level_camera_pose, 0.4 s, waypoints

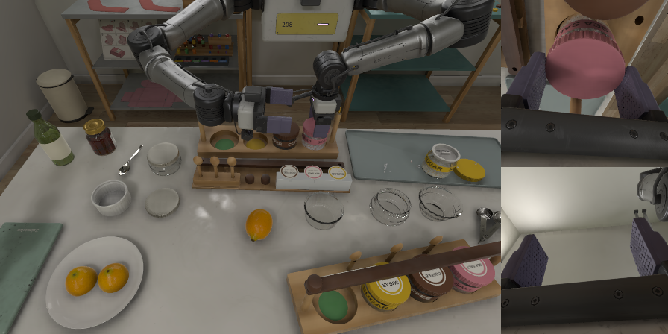R 79 399 538, 99 0 -12, 12 0 99, 94. L 197 552 678, 0 100 0, 1 0 100, 78. Base. Camera 646, 0 74 68, 100 1 0
R520600384599500488512500599094 L549638419500600500501500600078 B500500500

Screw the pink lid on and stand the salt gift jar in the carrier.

L549640419500600500501500600090
